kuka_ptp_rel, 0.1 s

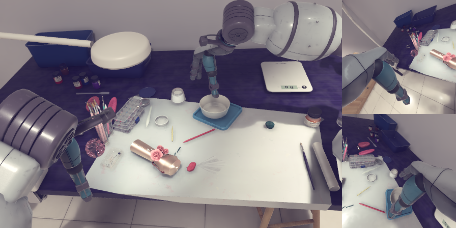R joints 112 61 -67 110 63 -82 66, 774 -290 154, -7 17 -98, 96 -27 -11, 119, tips 21 -14 152, 30 130 154, 6 130 155. L joints 108 56 -52 129 62 -98 61, 663 204 229, 0 0 -100, -100 0 0, 119, tips 22 14 152, 30 -130 154, 6 -130 154. Torso joints 281. Camera 217 230 687, 63 -42 -65, -62 -78 -9

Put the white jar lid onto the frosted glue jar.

R: PTP_REL {A1 1.65, A2 -0.84, A3 -1.73, A4 -0.05, A5 -0.60, A6 -0.29, A7 0.52}
L: PTP_REL {A1 -0.01, A2 -0.01, A3 -0.02, A4 0.06, A5 -0.02, A6 -0.02, A7 0.05}
